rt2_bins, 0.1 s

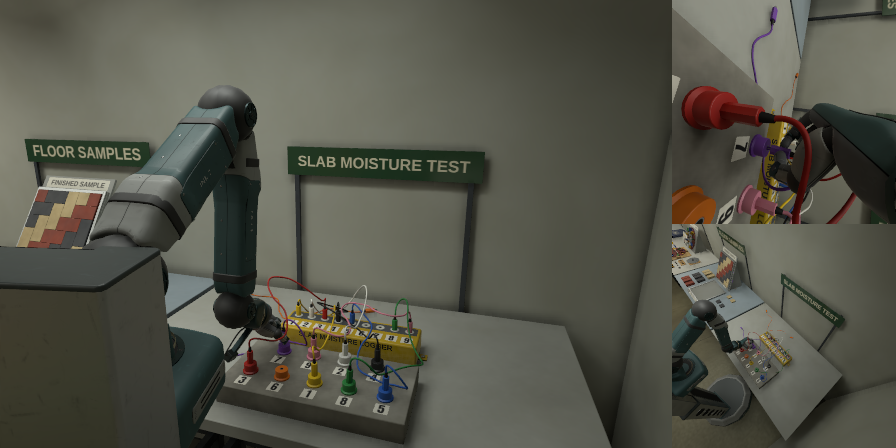R 493 -113 86, 39 -61 -69, 85 52 3, 2, tips 18 34 108, 18 56 109, 7 45 63. Base. Camera -420 -315 597, 96 9 -25, 9 -100 0

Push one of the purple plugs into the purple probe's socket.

0 128 128 127 128 128 128 255 128 128 128 128 128 128 128 128 128 128 128 128
